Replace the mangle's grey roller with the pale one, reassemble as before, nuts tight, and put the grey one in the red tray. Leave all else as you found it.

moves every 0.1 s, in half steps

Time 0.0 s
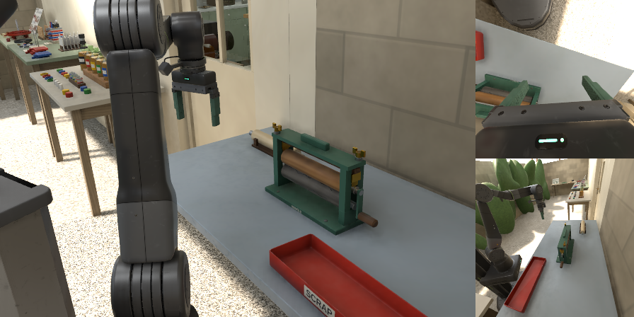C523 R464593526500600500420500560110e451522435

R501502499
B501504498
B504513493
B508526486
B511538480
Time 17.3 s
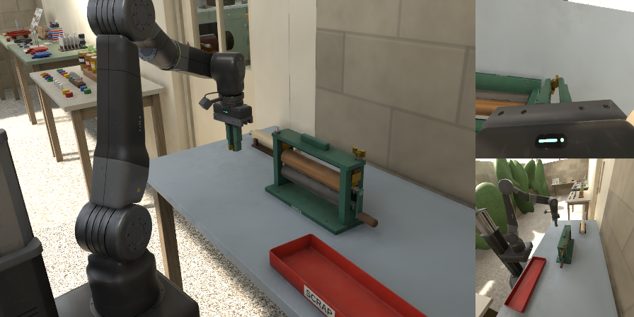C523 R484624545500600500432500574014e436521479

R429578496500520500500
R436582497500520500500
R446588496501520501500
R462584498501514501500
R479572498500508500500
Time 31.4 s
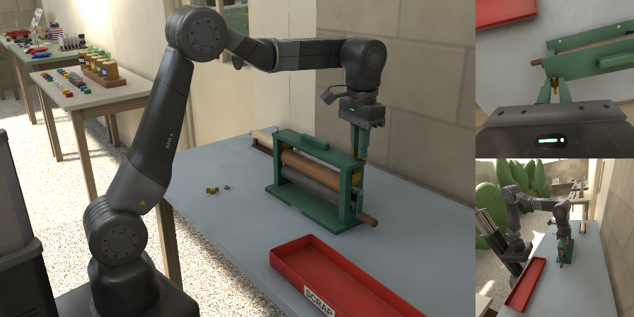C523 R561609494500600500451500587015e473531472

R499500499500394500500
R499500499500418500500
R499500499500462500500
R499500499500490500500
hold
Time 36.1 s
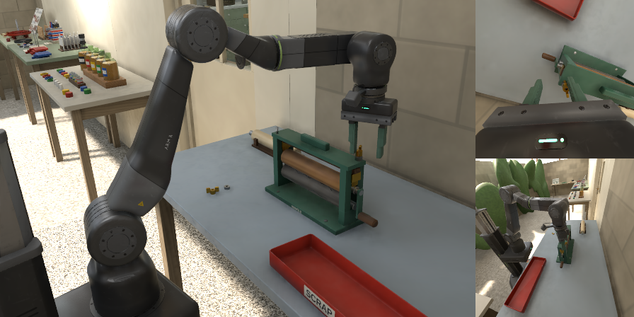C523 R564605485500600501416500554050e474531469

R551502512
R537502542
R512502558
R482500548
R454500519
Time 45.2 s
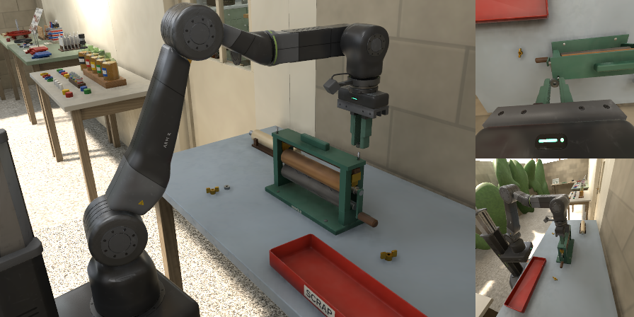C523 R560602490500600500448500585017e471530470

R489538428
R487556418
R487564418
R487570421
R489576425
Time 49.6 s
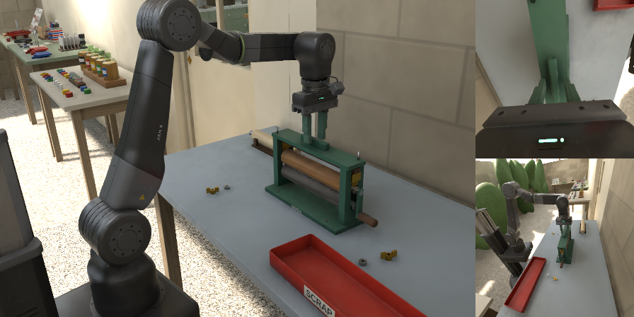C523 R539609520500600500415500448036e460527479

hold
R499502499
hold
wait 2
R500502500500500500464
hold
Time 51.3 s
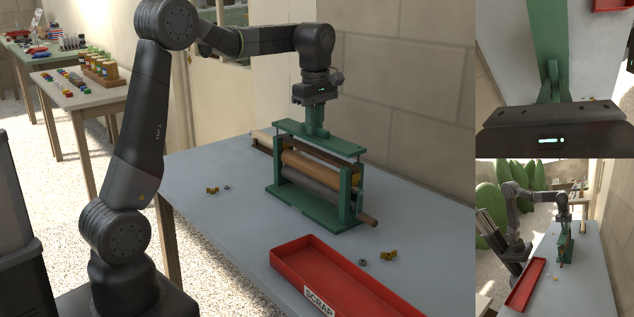C523 R539602520500600500415500448016e458526478

R499466499
hold
R499496499
hold
hold
R472496488
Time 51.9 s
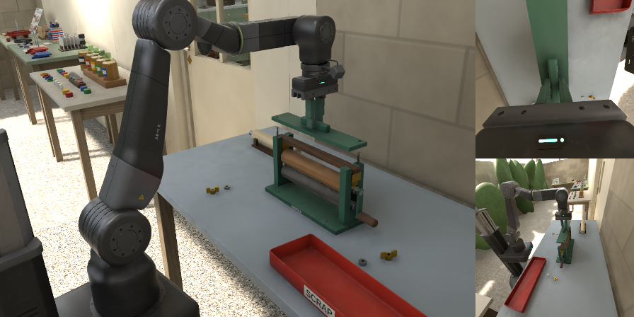C523 R539599520500600500415500448016e458526477

R442494475
R417496463
R406506460
R400518457
R403528457
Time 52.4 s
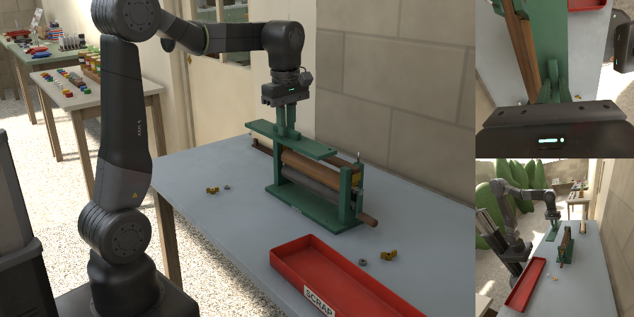C523 R517601511501600500415501448016e440519465

R412542460
R417556463
R427570468
R437580472
R449590479
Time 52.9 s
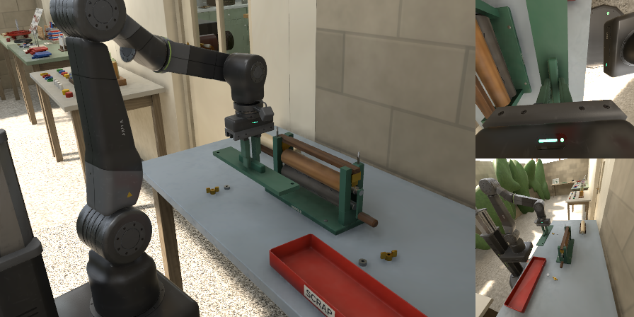C523 R496618502501600500415501448016e428517455

R461596485
R473600487
R482598490
R490586496
R496568499
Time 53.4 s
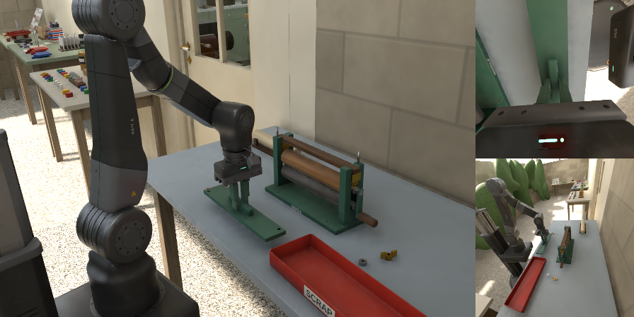C523 R489645499500600500415500448016e436518465

R497546500
R499528499
R499512499
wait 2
R500502500500500500528
hold
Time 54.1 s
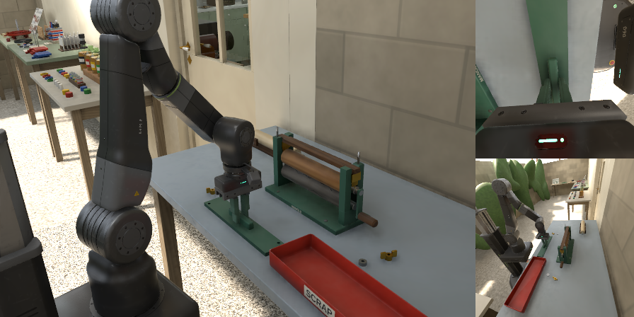C523 R488652499500600500415500448016e441520470

hold
hold
hold
hold
R504490501
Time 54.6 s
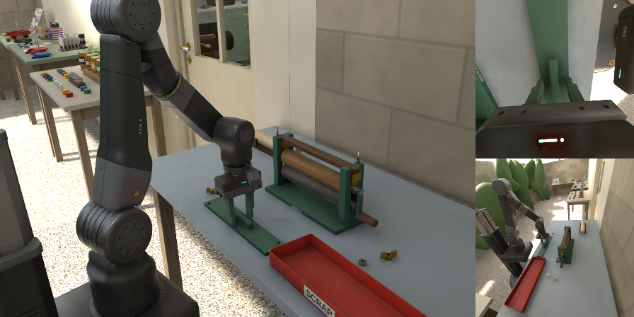C523 R488652499500600500415500448044e441520470

R513470504
R528450512
R545434521
R556426524
R562424527
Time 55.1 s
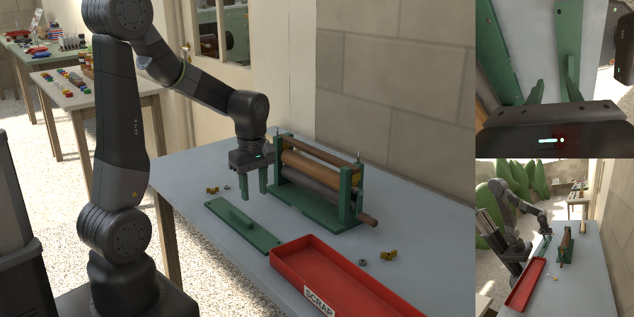C523 R499635503500600500415500448044e439518465

R566426528
R566430528
R567434529
R572436531
R576440532
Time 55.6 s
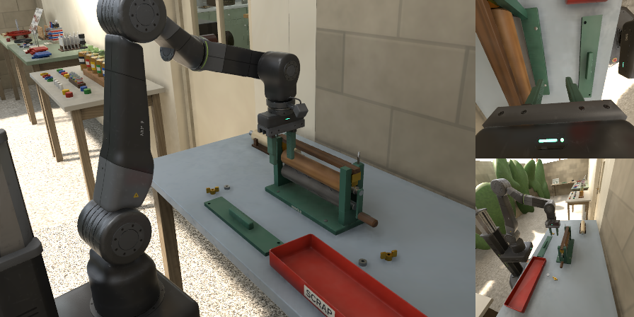C523 R519616512500600500415500448044e444520468

R577446534
R576462532
R570484530500500500500
R556510524
R535534516
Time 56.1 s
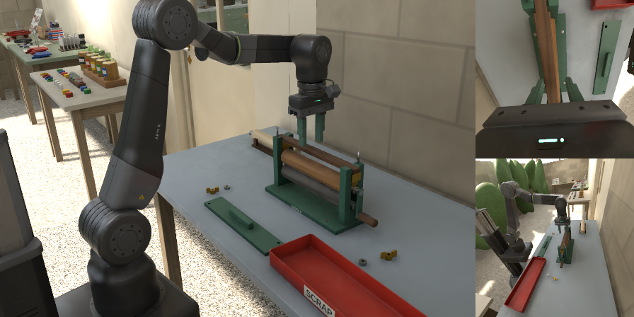C523 R537611519500600500415500448044e458526477

R518544507
R506538503
R500522500
R499510499
hold
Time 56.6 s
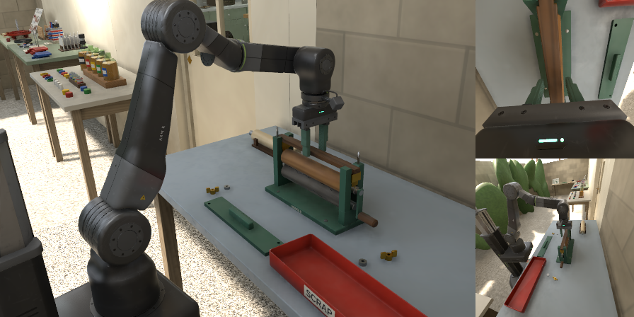C523 R539617520500600500415500448044e461528480

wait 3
R500502500500500500460
R500502500500500500460
R499500499500500500460
R497500500
R497502500500500500462
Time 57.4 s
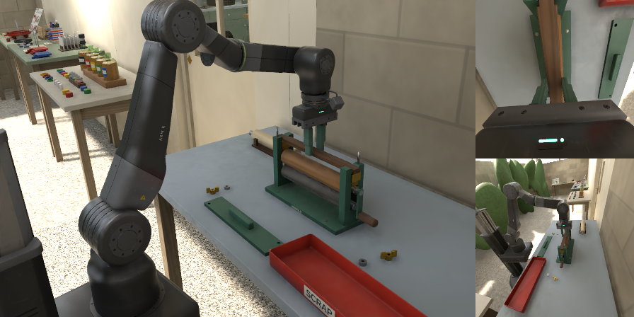C523 R539617520500600500415500448027e461528480

hold
R500488500
R500464500
R499442499
R499430499
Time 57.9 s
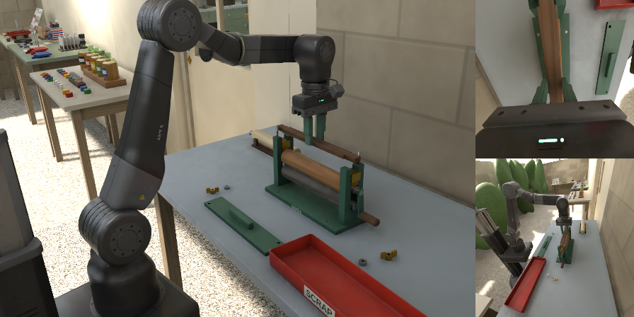C523 R539608520500600500415500448027e460527479

R496432499
R487440496
R475460491
R461490485
R447524482
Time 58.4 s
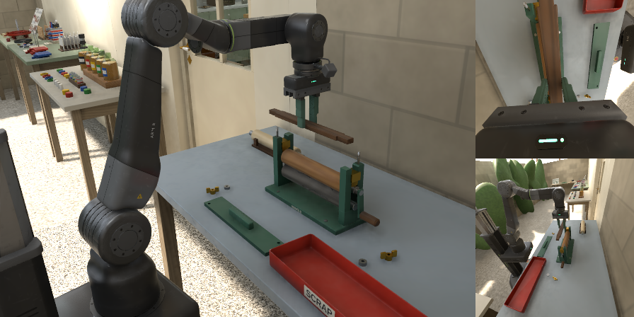C523 R532598518500600500415500448027e453523474

R437550481
R435570479
R441580479
R447586482
R451590484
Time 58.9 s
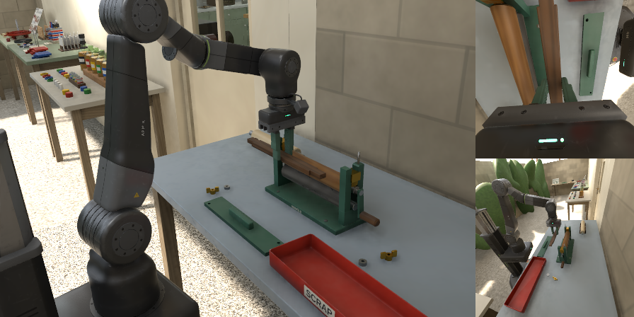C523 R516618513500600500415500448027e445520469

R456592487
R462594487
R469596488
R476596493
R485588495
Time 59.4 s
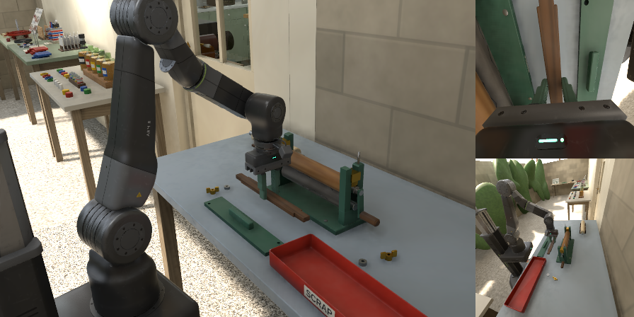C523 R507644510500600500415500448027e449522475

R492572497
R497552500
R499534499
R499520499
hold
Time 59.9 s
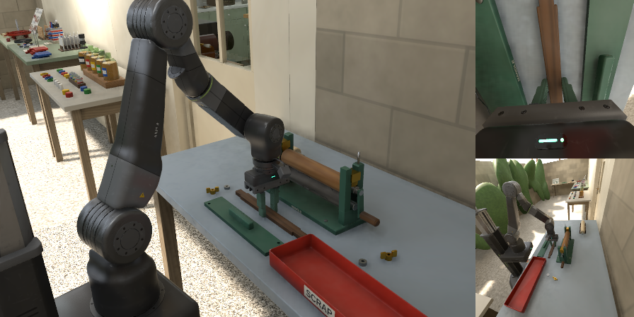C523 R507655510500600500415500448027e455526481

R500502500
hold
hold
hold
R500504500500500500517
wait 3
R499496499
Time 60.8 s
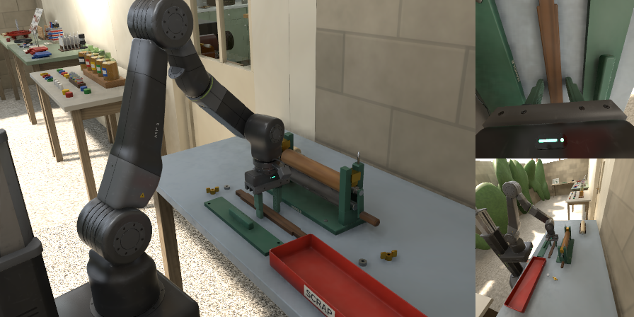C523 R507655510500600500415500448044e455526481

R499474499500502500500
R500448500500510500500
R501424504500528500500
R503408506500544500500
R503404509500554500500
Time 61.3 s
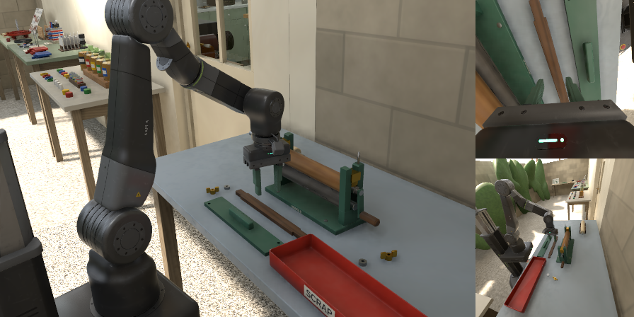C523 R507636511500600500405500470044e447521473

R504404513500558500500
R505406520500558500500
R508408526500558500500
R514414534500558500500
R516418546500558500500
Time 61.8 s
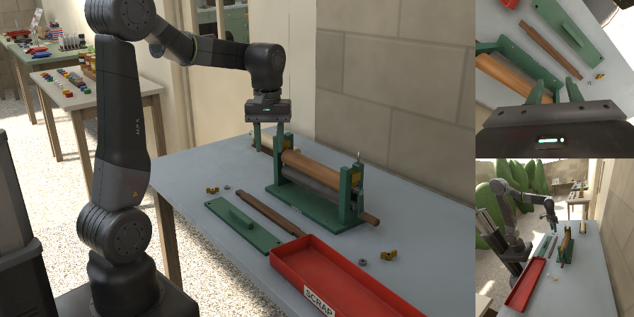C523 R510610518500600500403500525044e440519467

R520430558500558500500
R524446568501558501500
R528470581501558501500
R531494587500558500500
R530524585500556500500
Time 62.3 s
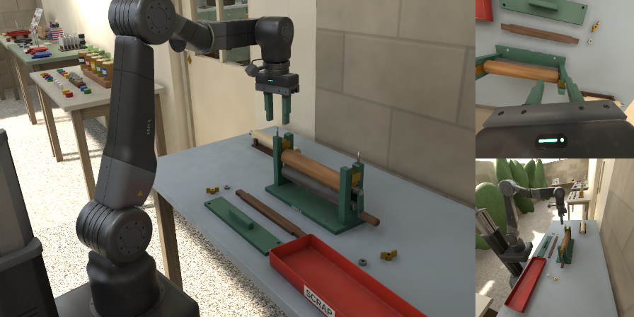C523 R517601539500600500431500572044e447523478

R527546577500550500500
R519558551501532499500
R509560527501514499500
R503558509
R500556503
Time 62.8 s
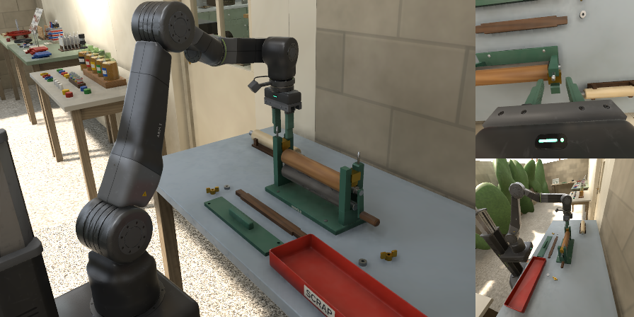C523 R521616549500600500447500585044e455529490

R499542499
R499532499
R500518497
hold
R499500499
hold
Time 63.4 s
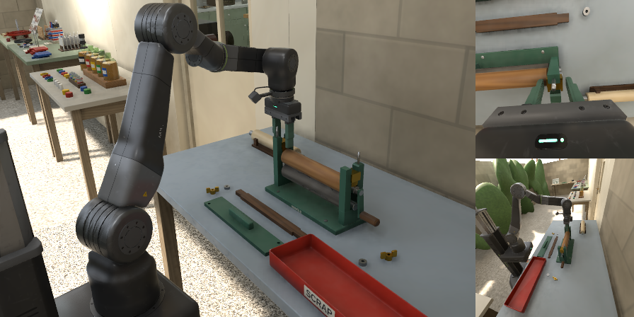C523 R521621549500600500447500585044e456530492

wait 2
R500500500500502500460
R500500500500502500460
R499502499500500500460
hold
R499502499500500500462
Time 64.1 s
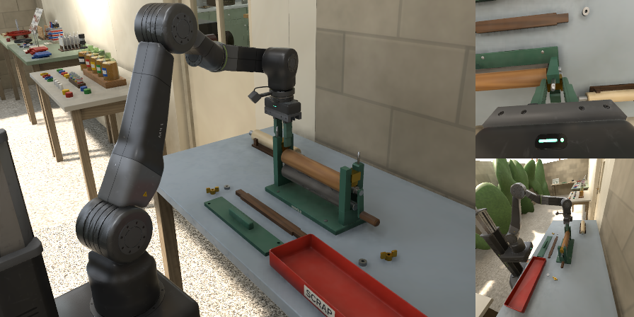C523 R521621549500600500448500585029e456530492

hold
R500486500
R500462500
R499438499
R500426497
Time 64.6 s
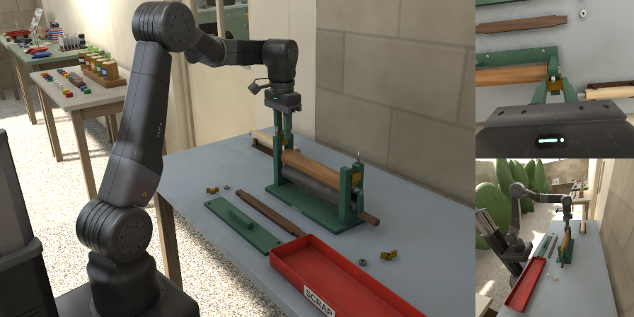C523 R521614549500600500448500585029e454529490

R500422497
R499422499
R492436500
R482458504
R466490508
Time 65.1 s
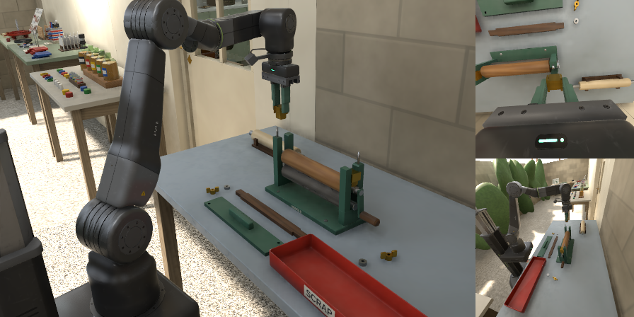C523 R519596549500600500448500585029e451527487

R450524512
R439554514
R437574516
R437584516501500501500
R440590513
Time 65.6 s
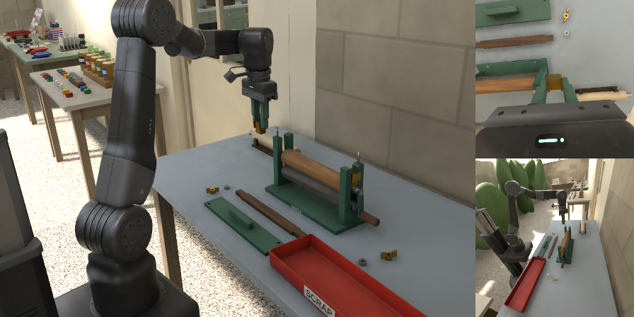C523 R504610553500600500448500585029e445525487

R445590512
R447592512
R453594512
R459596509
R470590507
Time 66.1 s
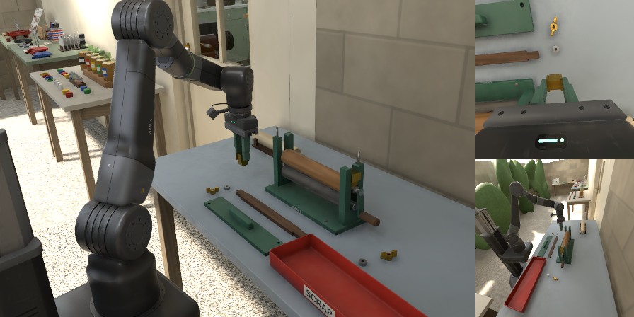C523 R490636557500600500448500585029e444528495

R487576501
R497556500
R500538500
R499522499
hold
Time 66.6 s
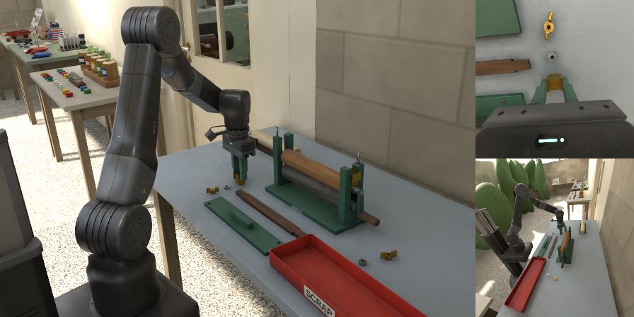C523 R489650557500600500448500585029e446532501

hold
hold
R500502500500500500515
hold
hold
hold
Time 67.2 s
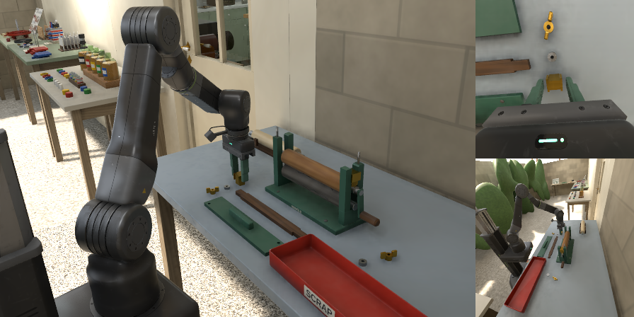C523 R489650557500600500448500585044e446532501

R501486496
R503458494
R510430487
R522414479
R533410468
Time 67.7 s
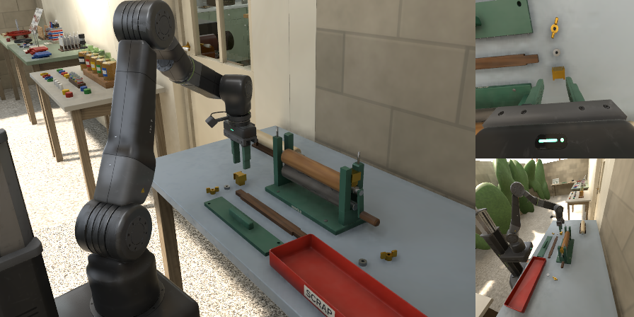C523 R491636555500600500448500585044e444528493

R542414457
R552424447
R560436442
R565444437
R569452433
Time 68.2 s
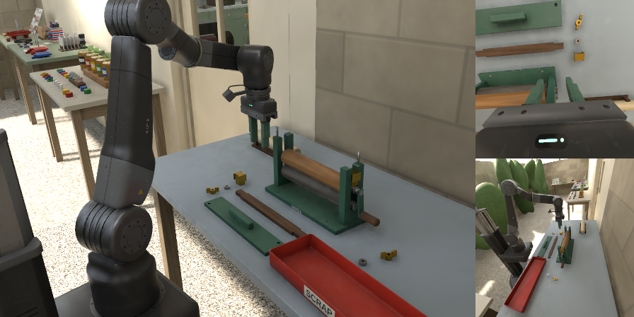C523 R506616540500600500448499585044e445523480

R572460431
R573468429
R573474426
R575478428
R576484426
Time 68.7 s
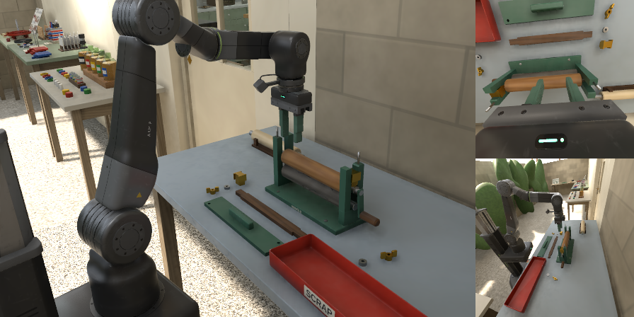C523 R526607521500600501448499585044e450523474

R576488426
R576494426
R575500425
R575508425
R573514429
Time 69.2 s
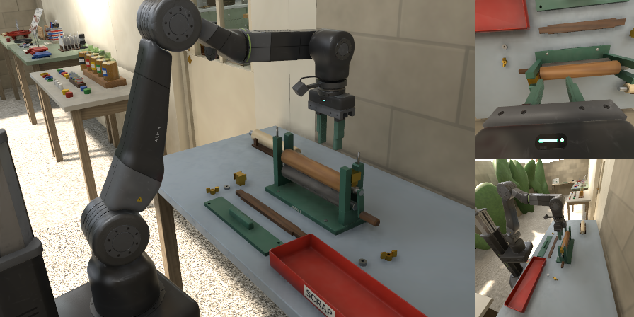C523 R547605500499600501448499585044e462526471

R559524443
R536536462
R516544482
R506552494
R500550500
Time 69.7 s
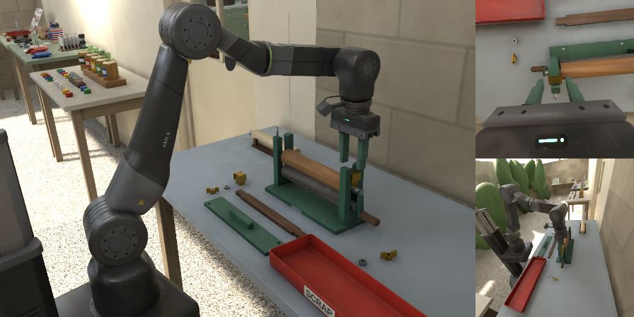C523 R556615491500600500448500585044e471529471

R499542501
R497526500
R499512499
hold
hold
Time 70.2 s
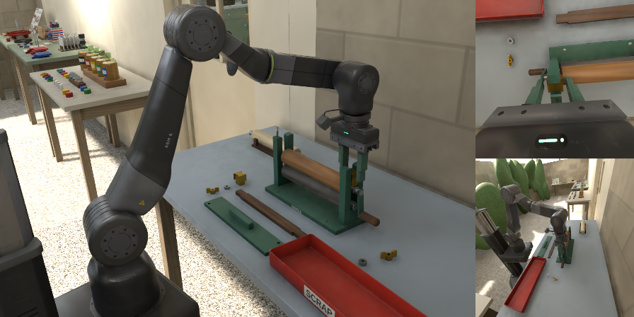C523 R556621491500600500448500585044e472530472

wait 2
R499500501500500500460
R499500501500500500460
R499502499500500500460
R499502499
hold
R499500501500500500470
hold
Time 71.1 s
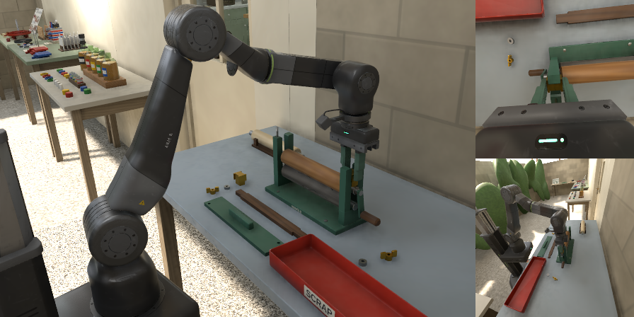C523 R556622491500600500448500585029e472530472

hold
R500486500
R500460500
R499436499
R499426499
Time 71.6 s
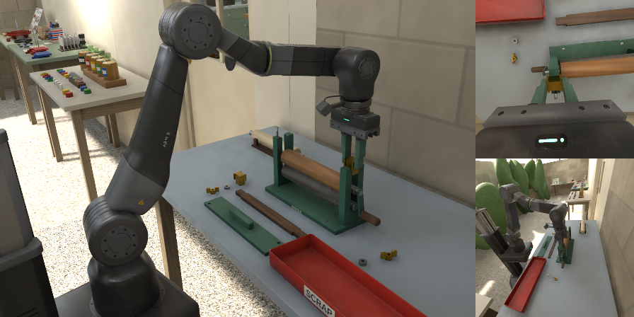C523 R556612491500600500448500585029e470529471

R499424499
R500422500
R497432494
R492452486
R488484473
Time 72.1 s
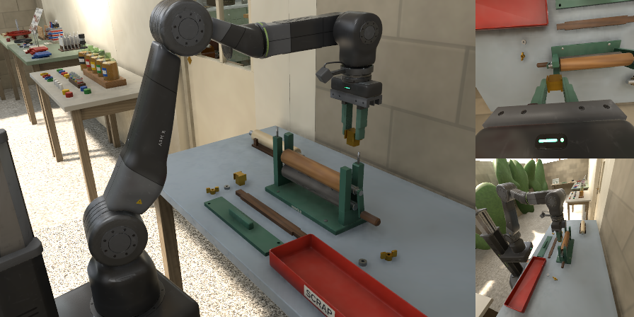C523 R555595489500600500448500585029e466527469

R482520459
R478552449
R474572444
R475586446
R477592450
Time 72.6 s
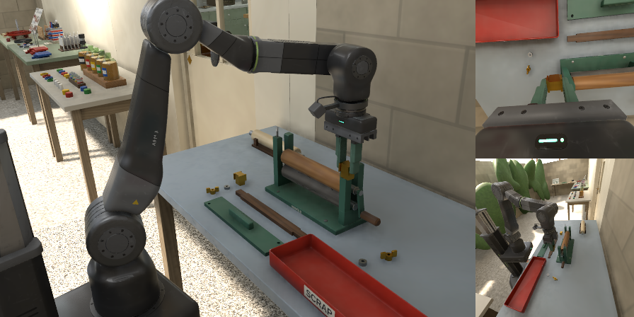C523 R550612475500600500448499585029e463525463

R480594456
R482596459
R484598466
R488600473
R492592483
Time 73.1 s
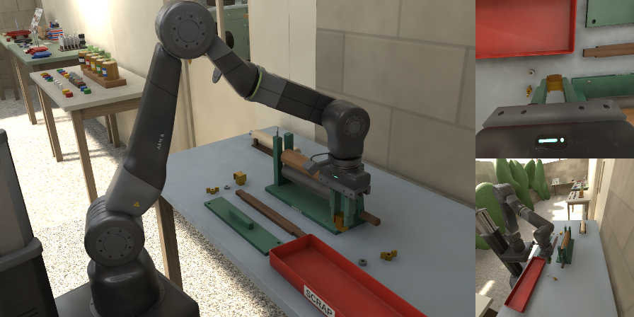C523 R545639466499600500448499585029e469527462

R496578493
R497556500
R499536501
R497520500
hold
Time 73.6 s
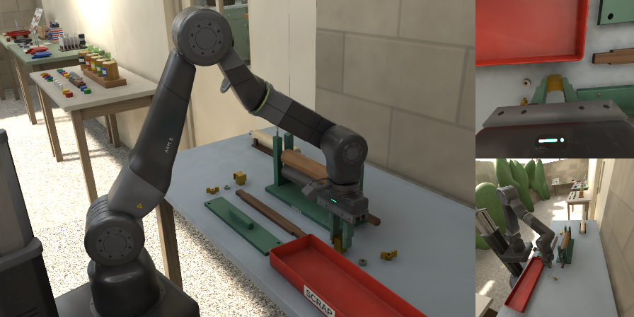C523 R545650465500600500448500585029e476531464

hold
hold
R499504499500500500531
hold
hold
R500502500
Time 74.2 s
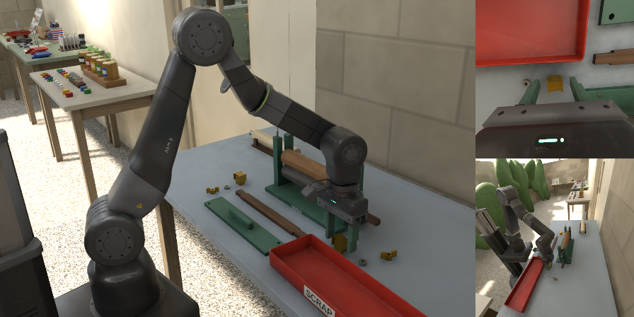C523 R545651465500600500448500585060e476531464

hold
hold
R499484501500498500500
R499456504500492500500
R498426507500476500500
R497406514500458500500
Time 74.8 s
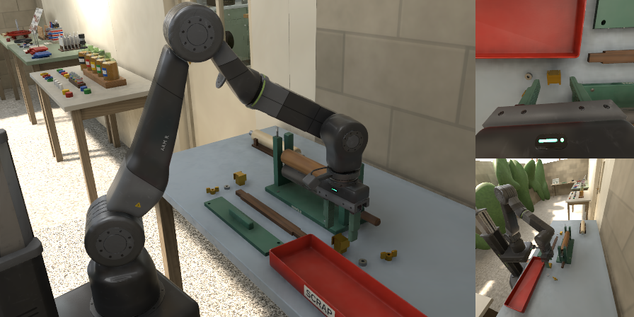C523 R545641466500600500440500580060e471528463

R497396525500446500500
R495398538500440500500
R495404549500440500500
R492412561500440500500
R490422573500440500500
